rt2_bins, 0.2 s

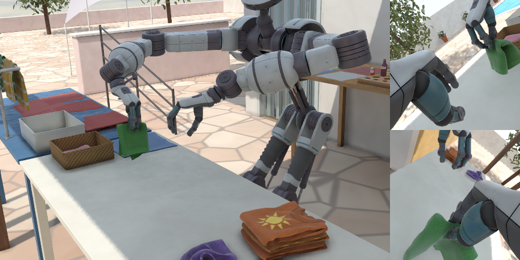R 827 7 197, 1 7 -100, 1 100 7, 1, tips 22 42 154, 31 64 155, 6 64 154. L 728 237 212, 32 -15 -94, -85 39 -35, 44, tips 21 -26 153, 29 -90 155, 6 -90 154. Base. Camera 1564 1734 747, -49 -82 -30, -85 53 -5

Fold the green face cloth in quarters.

0 128 128 128 128 128 128 255 128 128 128 128 128 128 128 128 128 128 128 128 128 128 128 160 128 128 128 128 128 128 128 128 128 146 108 127
